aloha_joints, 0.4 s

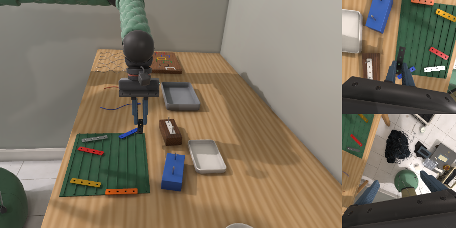R joints 96 29 -82 114 -81 98 -94, 641 18 268, 0 0 -100, 0 -100 0, 110. L joints 94 56 -102 94 89 -67 -9, 871 372 81, 21 -12 -97, -72 -69 -7, 15. Torso joints 623. Camera 1377 -110 498, -55 68 -49, 74 66 8
[1.640, 0.972, -1.779, 1.639, 1.560, -1.170, -0.150, 0.14, 1.671, 0.509, -1.425, 1.992, -1.419, 1.711, -1.644, 1.00, 0.623]

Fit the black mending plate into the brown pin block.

[1.631, 1.022, -1.756, 1.521, 1.624, -1.180, -0.167, 0.00, 1.669, 0.511, -1.426, 1.993, -1.420, 1.710, -1.644, 1.00, 0.624]
